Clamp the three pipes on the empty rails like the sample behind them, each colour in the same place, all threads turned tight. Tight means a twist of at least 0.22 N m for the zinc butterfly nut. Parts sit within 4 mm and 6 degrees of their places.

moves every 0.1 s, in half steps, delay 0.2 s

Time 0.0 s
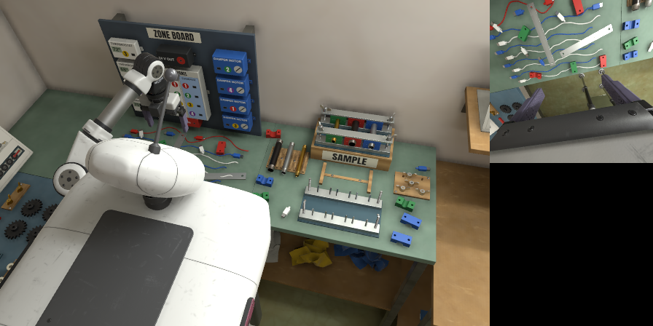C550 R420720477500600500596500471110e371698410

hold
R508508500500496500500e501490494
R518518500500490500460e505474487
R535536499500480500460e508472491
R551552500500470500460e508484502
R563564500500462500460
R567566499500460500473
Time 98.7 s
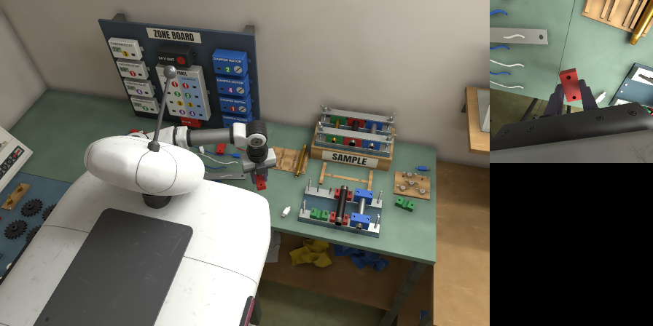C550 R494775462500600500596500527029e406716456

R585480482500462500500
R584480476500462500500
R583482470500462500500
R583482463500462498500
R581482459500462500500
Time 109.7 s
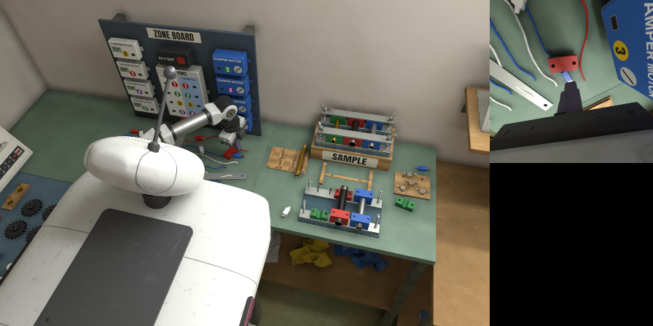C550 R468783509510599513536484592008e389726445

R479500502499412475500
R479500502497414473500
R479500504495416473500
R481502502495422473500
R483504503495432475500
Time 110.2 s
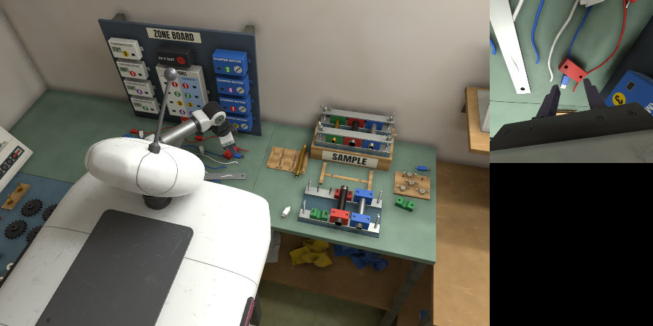C550 R463782510518596523458486590046e382732437

R487508502496450481500
R494510501496468487500
hold
R498502500500496498500
hold
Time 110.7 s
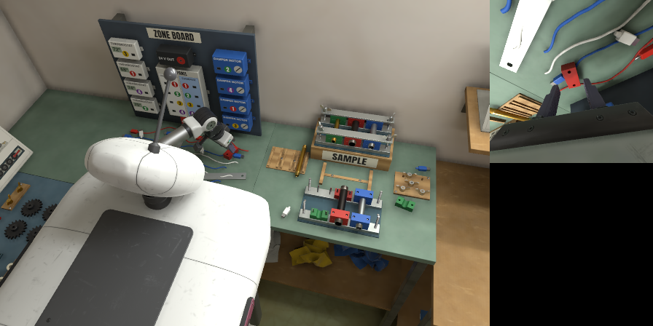C550 R460784510522593528421500562046e379736433

hold
R507510507
R512520513
R512530513
R505530507
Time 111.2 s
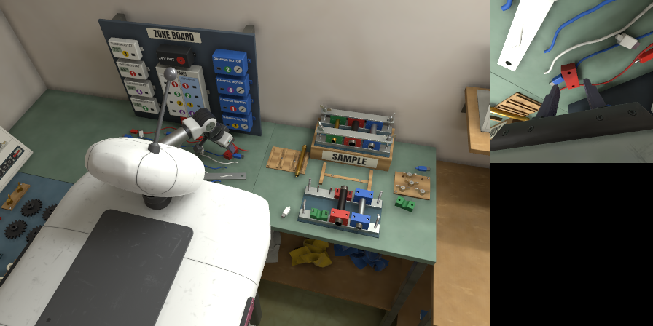C550 R460785511522593529421500561046e380737434

R502526502
R500520502
R500512502
hold
hold
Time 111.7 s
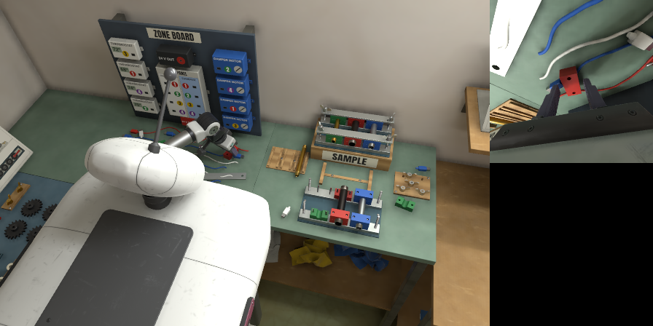C550 R461792513522593529421500561046e380740434

R500500498500500500460
R500500500500500500460
R500500500500500500460
hold
R500500500500500500461
R500500500
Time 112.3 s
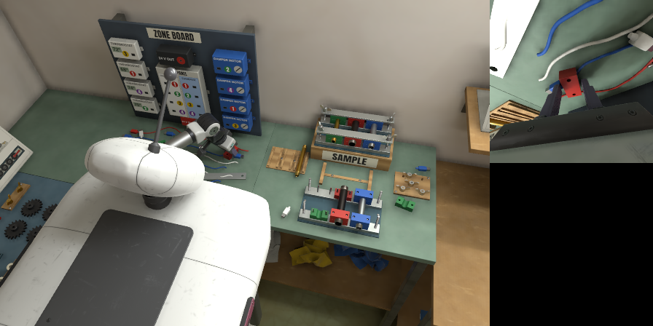C550 R461792513522593529421500561030e380740434

R500496500
R500480500
R502460498
R516436491498504502500e506470511
R535420478497512504500e513464519
R560426465497520504500e523462529
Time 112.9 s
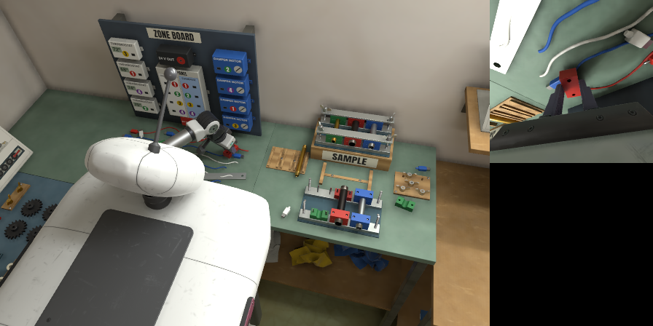C550 R462787512522593529421500561030e381736435

R581444453497528504500
R594464447497532504500
R597476442497534504500
R599484440497534504500
R599486440498534502500
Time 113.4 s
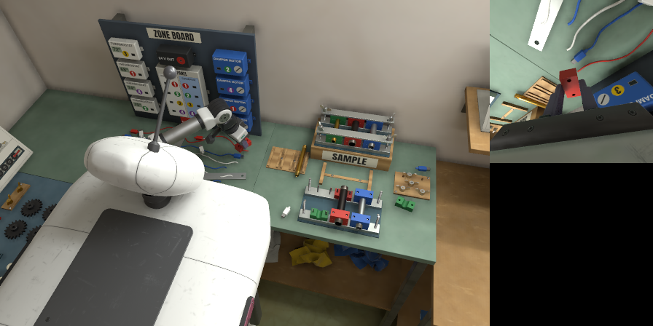C550 R480772501524595522436499577030e389729444

R599486442498534502500
R599486442498536502500
R599486440498536500500
R599486442498534500500
R599486442498534498500
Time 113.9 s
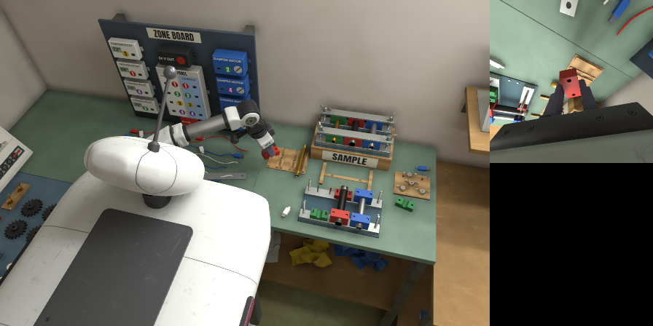C550 R505768486527595512463499593030e404725455

R601486442498534498500
R599488440498534498500e585500533
R599486440499534496500e586504529
R599486440499534496500e591502524
R599488440501534494500
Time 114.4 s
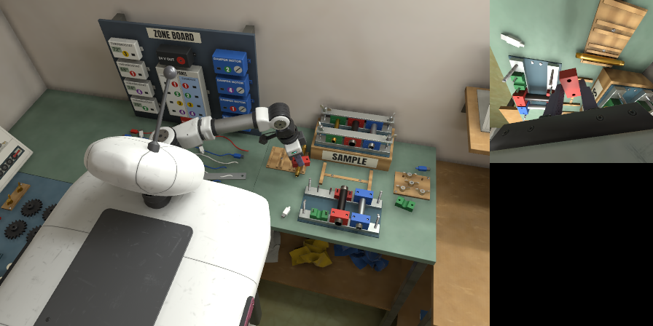C550 R530765470530595502492501600030e425724464

R599498442501534494500
R596510446499534494500
R579534452499528496500
R558552465501520496500
R532552482501510496500
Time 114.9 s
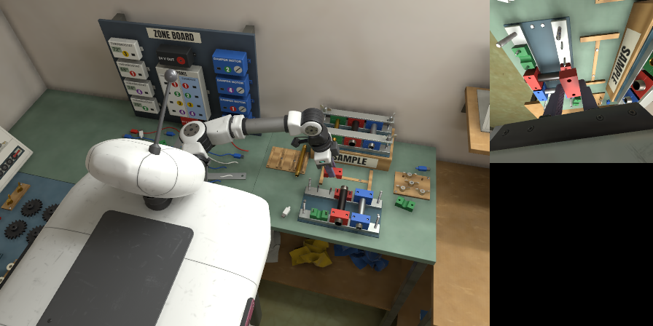C550 R555764455533594492522501597030e448726468

R514538493
R502520500
R498508500
hold
hold
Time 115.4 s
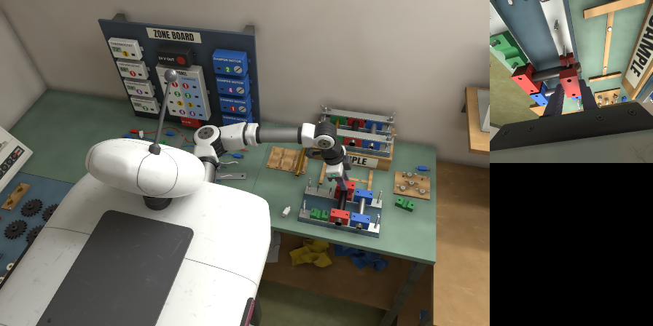C550 R561774452535593490528500596030e451730468

R498506502
R498512502500500498500
R498516502
R500516500
R500516500
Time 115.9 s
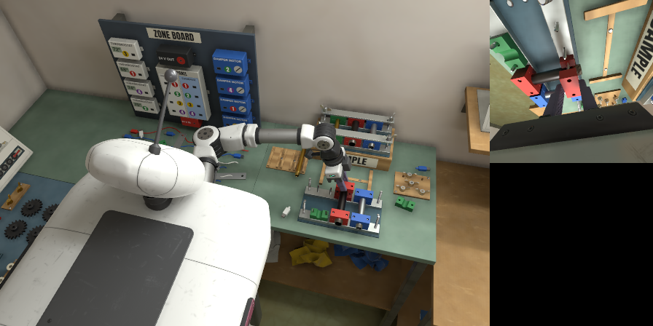C550 R561776452535593490528500596030e450731468

R500518500
R500516500
R500514500500498500500
R500512500
R500512500
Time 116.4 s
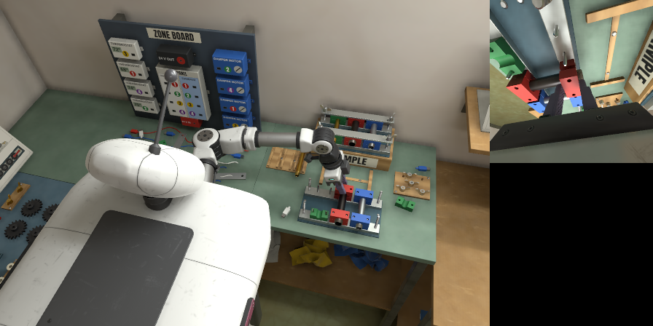C550 R561780452535593490528500596030e449733468

hold
hold
R500502500500500500510
R500502500500500500508
hold
hold
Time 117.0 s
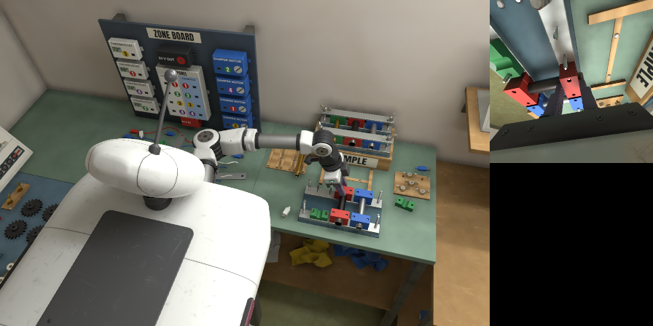C550 R561782452535593490528500596030e449734467

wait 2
R500496500
R500484500
R504466499500502500500
R521448488501504504500
R539440477504508509508
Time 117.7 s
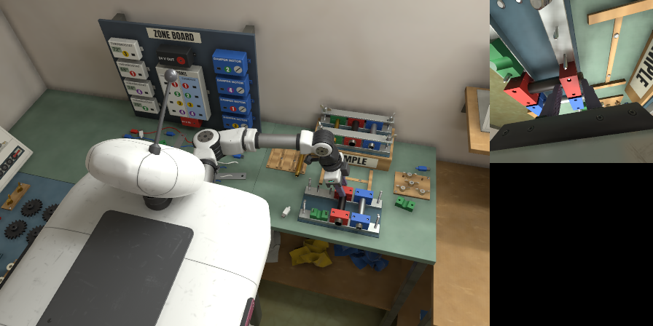C550 R561780452535593490528500596038e450733468

R562448465509512516500
R576466458511514518500
R585480452510516520500
R585490452510516520500
R587498452510516520500
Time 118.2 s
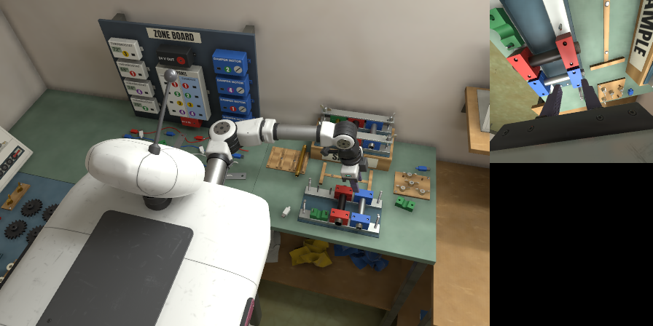C550 R574768444524597493537498593046e474720464

R585508452508516520500
R578528454508516520500
R569550463507514518500
R550564473504510511500
R529568485503504507500
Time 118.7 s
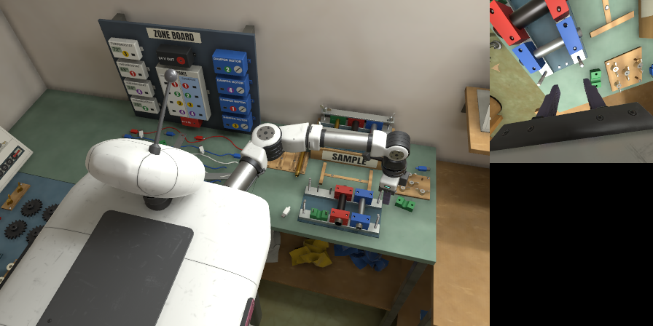C550 R595771432505600498550499587046e505718448

R511554494502502502500
R505538497
R502518500
hold
hold
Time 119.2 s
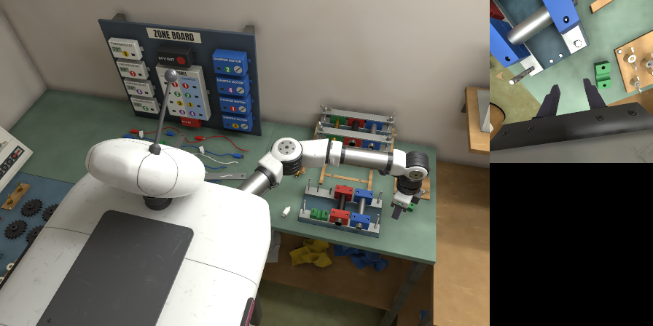C550 R601784429500600500553500585046e511724443

hold
B504498500
B514491500
B526482500
B535475500
B535475499
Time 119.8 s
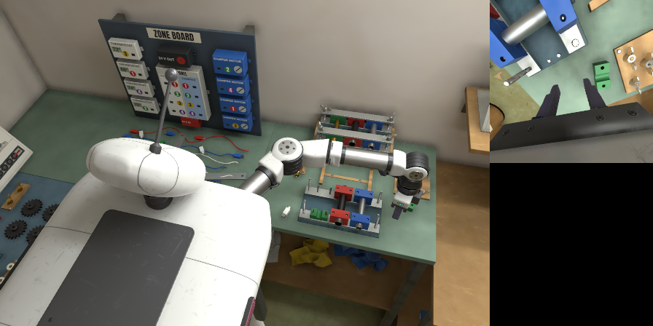C550 R603784431501600500553499585046e515724447

B526482499
B512492500
hold
hold
hold
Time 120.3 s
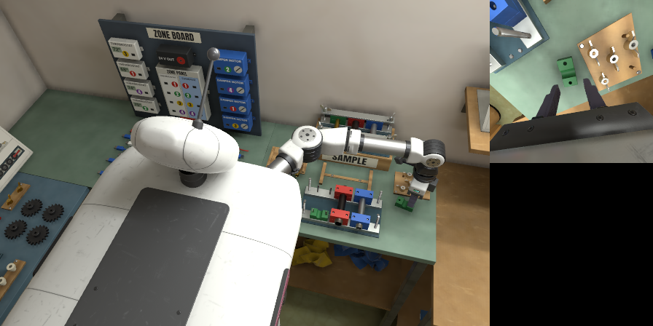C550 R616785441500600500553500585046e526724456

hold
hold
hold
R498512500
R498526502
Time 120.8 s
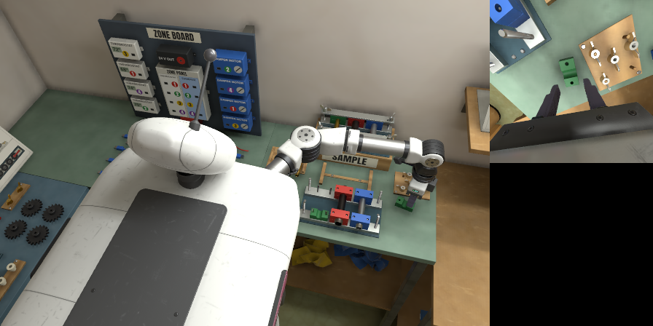C550 R616784440501600500553500585046e525724455

R498538502
R498540502
R498536500
R500528500
R500514500
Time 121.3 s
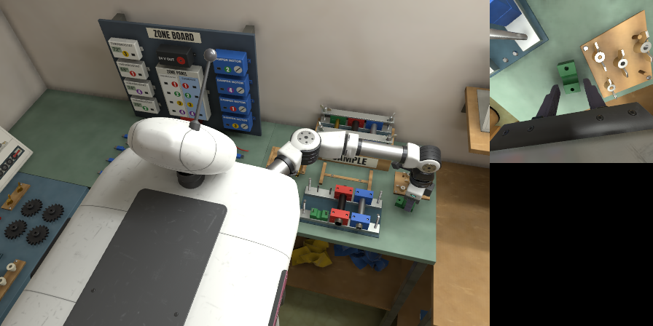C550 R615793440500600500553500585046e525728456

hold
R500500500
R500500500500500500460
R500500500500500500460
R500500500500500500460
hold
R500500500500500500461
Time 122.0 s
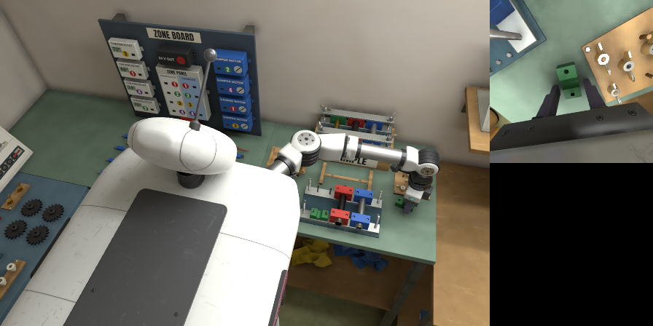C550 R615795440500600500553500585039e525729456

hold
R500496500
R500482502
R495464505500498500500
R478446520500496500500
R456438538500494500500
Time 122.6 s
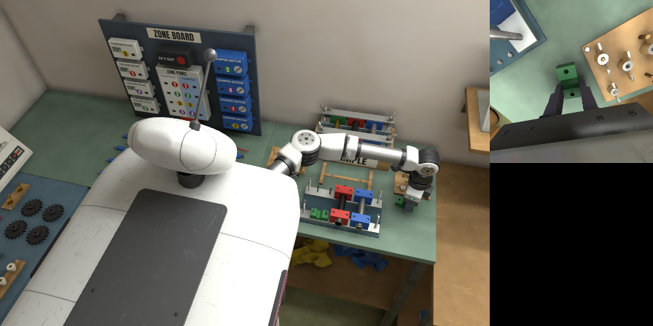C550 R615792441501600500553500585030e525727456

R434444554500492500500
R421456558500490500500
R410468556500490502500
R405476549500488502500
R399480537500488502500
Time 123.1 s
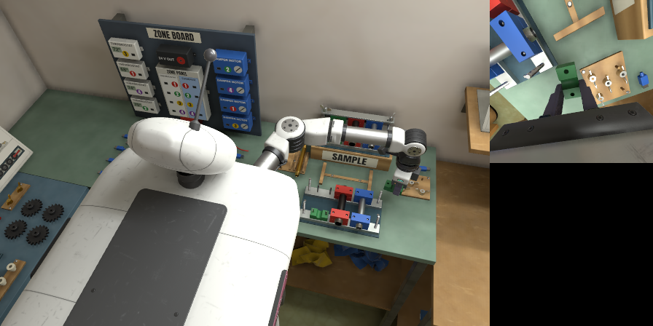C550 R601779452501600500547499588030e508720468

R395480528500488500500
R393480516500488500500
R391482505498488502500
R391484493498488502500
R393490485500490502500e402496511
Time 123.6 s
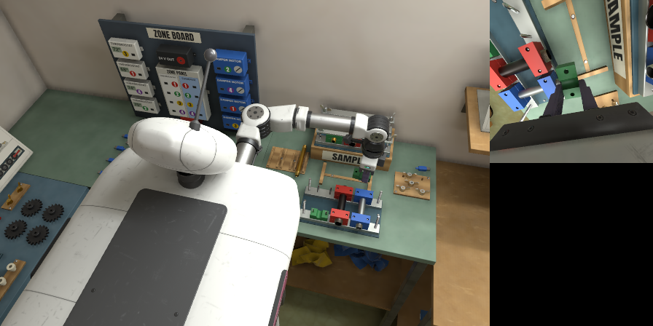C550 R572774460501600500537499593030e481716477

R404502479500490502500
R421516478500492502500
R448524484
R475526491500498500500
R493516495
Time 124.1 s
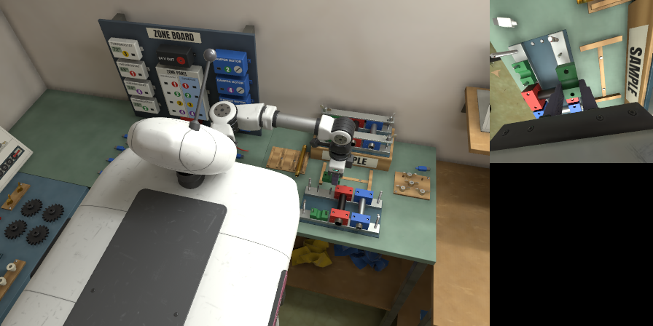C550 R550774456501600500530499595030e461716478

R498506498
R500500500
hold
hold
R500506502
R499512504498498500500
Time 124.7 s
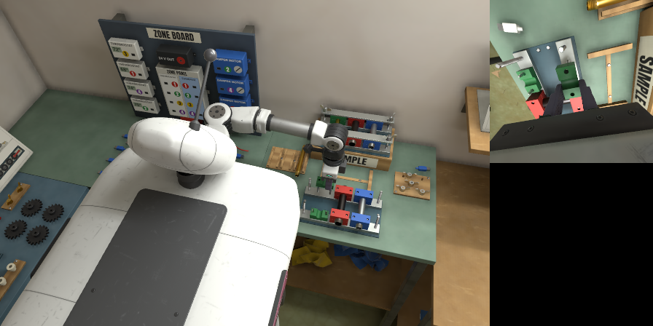C550 R549777455501600500529500596030e460717479

R500516502
R500516500
R500516500
R500518500
R500524500
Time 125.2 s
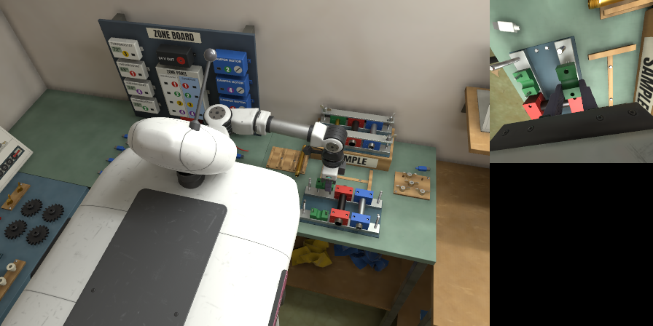C550 R549781456501600499529500596030e460719479

R500528500
R500532500
R500530500
R500524500
R500516500
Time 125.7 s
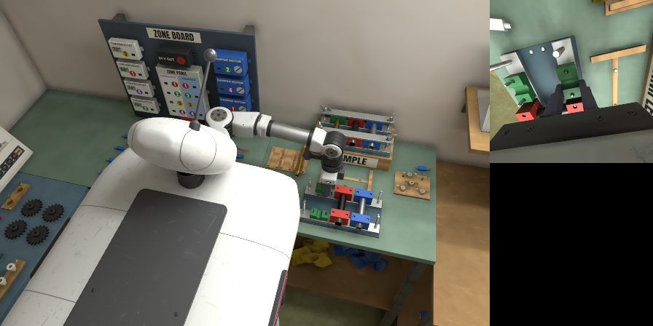C550 R549788456501600499529500596030e460722479

hold
R500502500
R500502500500500498500
hold
hold
R500502500500500500510
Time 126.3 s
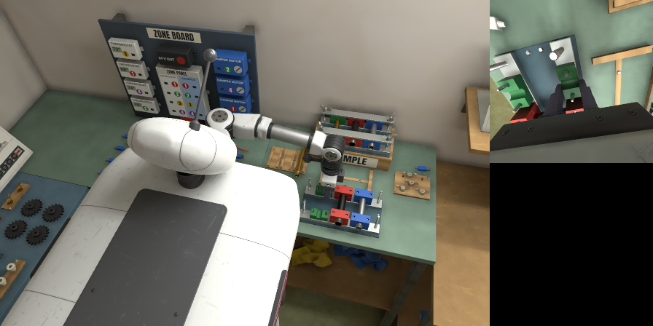C550 R549790456501600500529500596030e460723479

R500502500500500500508
hold
hold
hold
hold
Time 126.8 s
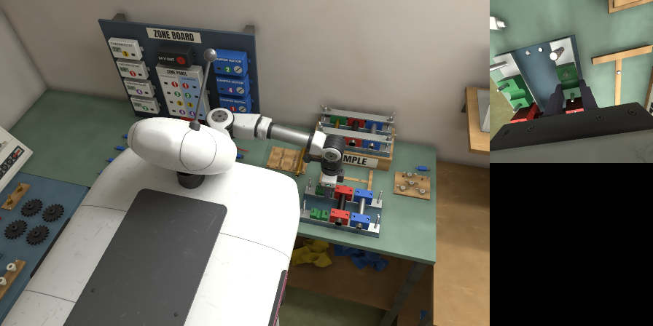C550 R549790456501600500529500596038e460723479

R500498500
R500484500
R500464502500502500500
R498442512500512500500
R497432526500526500495
R490448549500550500500
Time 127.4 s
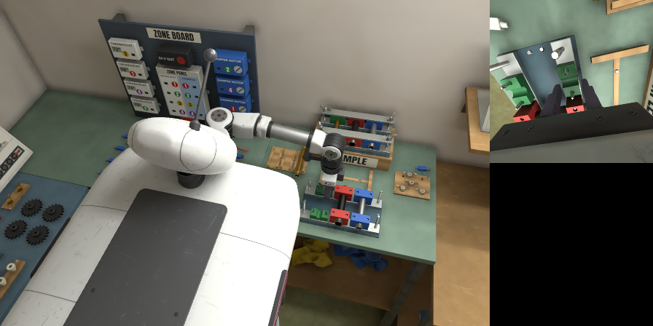C550 R548785456501600500530500595038e459720479

R485472566500570500500
R477490575500582500500
R473498574500584500500
R464502570502586500500
R459502565502586500500
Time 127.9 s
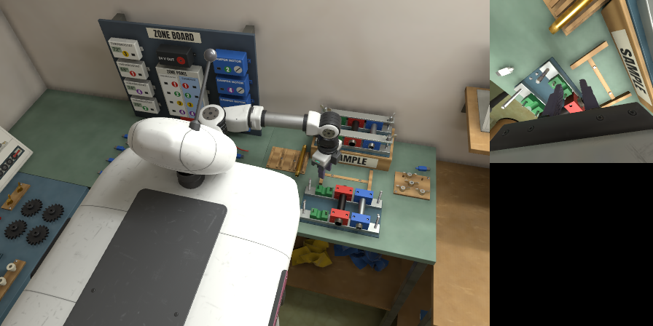C550 R545776470501600499574499567033e452719478

R454504560502586500500
R448506555500584500500
R448512549500576500500
R453518542502564500500
R466522526502544500500
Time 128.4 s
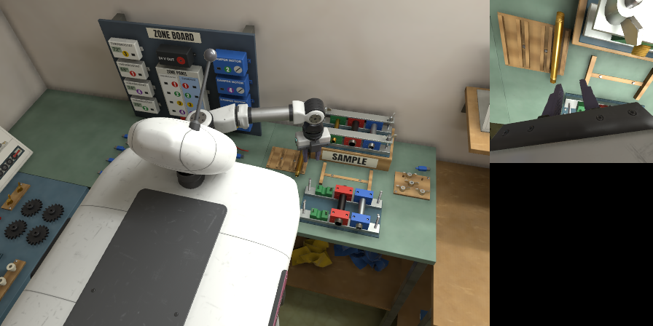C550 R534777486501600499600499499033e441722476

R481522513500526500500e486522497
R491514504e496516499
R498506502
R500502500502500502500
hold
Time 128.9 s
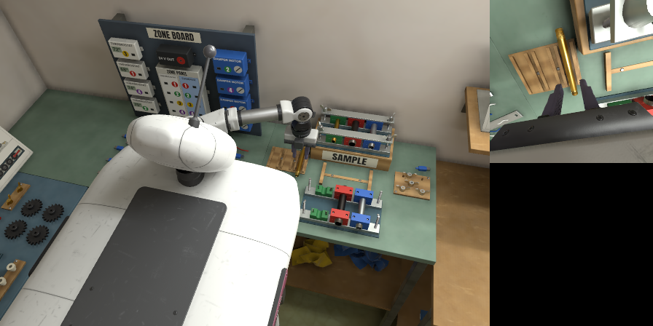C550 R527782491501600500596499471033e437726475

R500500500500500500500
R500502500
R501512504
R503522507500502500500
R503534507
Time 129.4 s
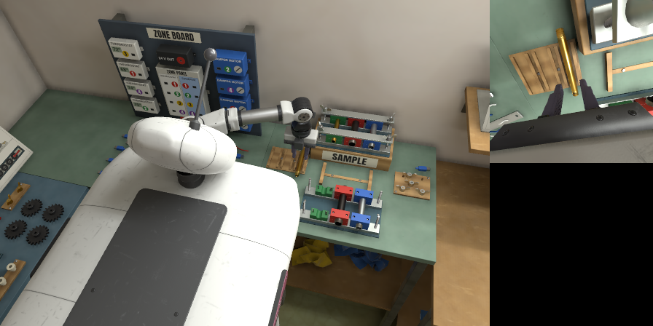C550 R527782492501600500596499471033e437726475

R501540504
R502540500
R500536500
R500528500
R500518500
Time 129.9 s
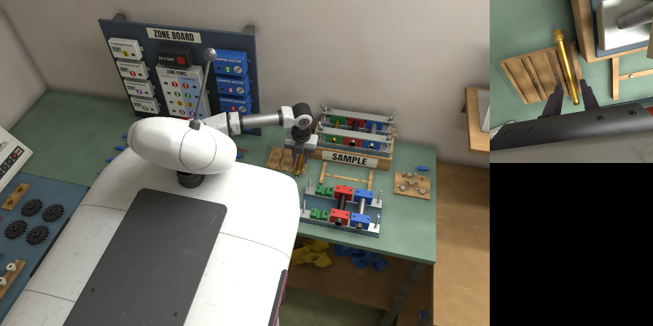C550 R528790493501600500596499471033e438731476

R500510500
hold
hold
R500506500500500500468
hold
hold
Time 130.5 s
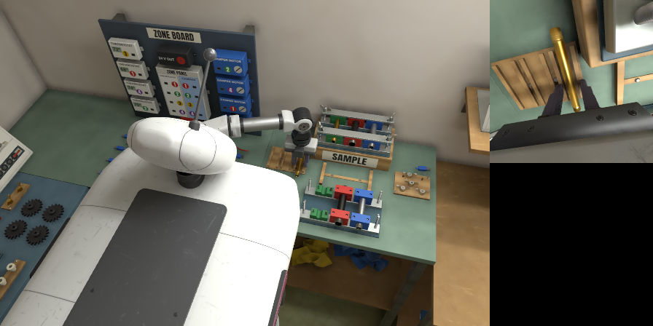C550 R528793493500600500596500471033e438731476

hold
hold
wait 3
R500496498
R500480498
R496456489
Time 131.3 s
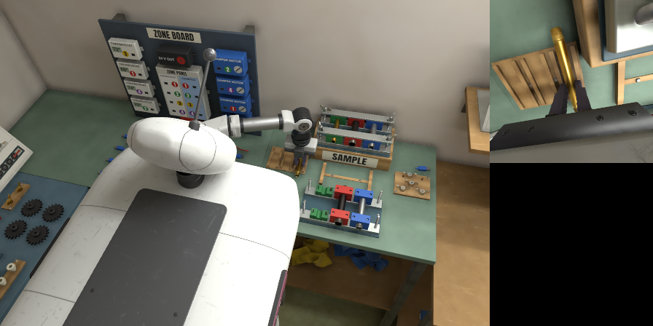C550 R528793493500600500596500471016e438731476

R487432471
R480426447
R475432428
R480444415
R488450408
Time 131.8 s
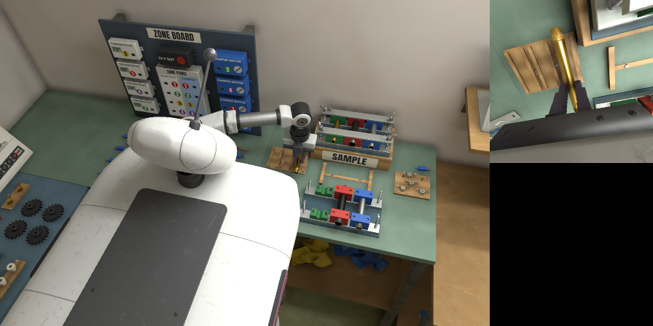C550 R525780485501600501596499471016e433724474

R499454404
R513456403e519482506
R529462404e542480512
R542466408
R555480415
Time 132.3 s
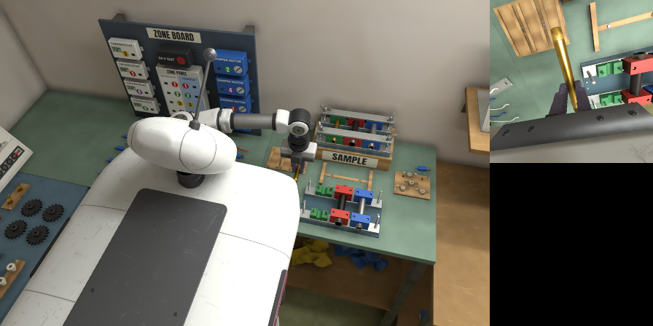C550 R524768461501600501596499471016e435717474

R566502423
R561530439
R545552460
R525556478
R512544490
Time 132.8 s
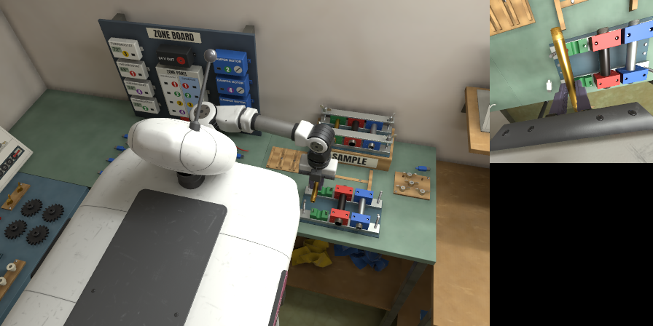C550 R538769442500600500596500471016e455715478

R505526497
hold
hold
hold
R500510500
